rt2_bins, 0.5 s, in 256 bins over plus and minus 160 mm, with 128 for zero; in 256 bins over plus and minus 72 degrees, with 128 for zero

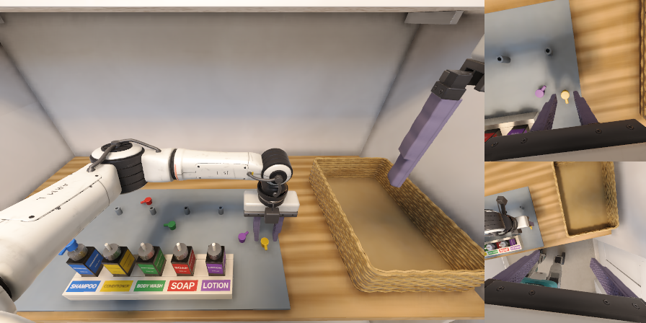R 405 -173 393, 0 0 -100, 0 -100 0, 128. L 463 70 58, 0 0 -100, 33 -94 0, 42. Base. Head 20 37. Camera 152 30 562, 75 27 -60, 34 -94 0

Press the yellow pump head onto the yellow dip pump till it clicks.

0 128 128 128 128 128 128 0 127 127 108 128 128 128 171 128 128 128 128 128
